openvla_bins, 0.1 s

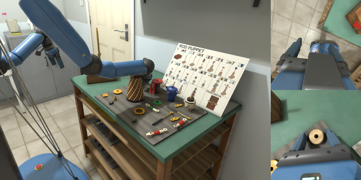R 37 -55 1192, -13 33 94, 98 -9 17, 68. L -530 -172 1247, 16 78 61, 77 28 -57, 94. Base. Camera 520, 0 -89 -45

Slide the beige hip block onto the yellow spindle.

128 128 128 128 128 128 75 128 128 128 128 128 128 255 128 128 128
